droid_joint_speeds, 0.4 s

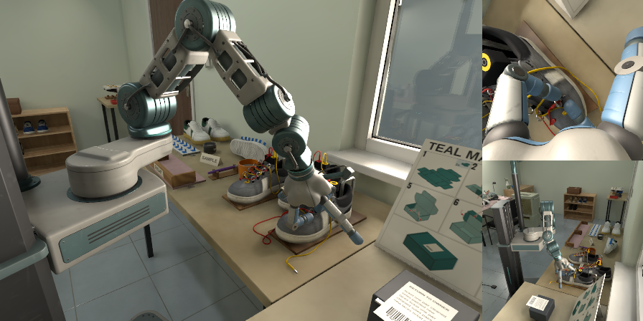R joints -12 98 42 104 -24 22 126, 382 -389 66, 39 -15 -91, -85 32 -42, 14, tips 0 -16 128, 124 0 138, 0 16 127, -124 0 138. Torso joints 591. Base. Camera -229 -583 456, 77 54 -35, 58 -82 0

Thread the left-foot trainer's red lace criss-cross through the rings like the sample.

[0.00, -0.01, 0.02, -0.01, 0.00, -0.02, 0.00, 0.93, 0.000, 0.007, 0.000, 0.000, 0.000, 0.000, 0.000, -0.006, 0.000, 0.000, 0.000, 0.000, 0.000, 0.000, 0.000, 0.000]
